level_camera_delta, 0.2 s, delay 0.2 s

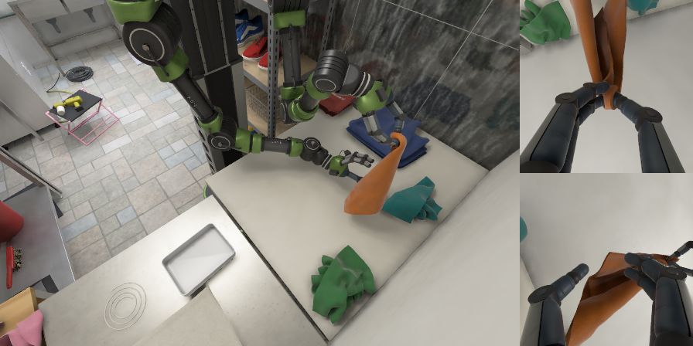R 360 687 481, 68 -50 -53, -39 -87 31, 50, tips 0 -34 145, 12 33 146, -12 33 147. L 329 467 425, 47 61 -63, 87 -24 42, 0, tips 0 8 145, 12 -4 147, -12 -6 148. Base. Camera 1710, -2 82 57, 100 2 0

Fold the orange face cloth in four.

R512493478500484500501t500499500i500501500m500500500 L500500500t500474485i500521489m500522488 B500500500
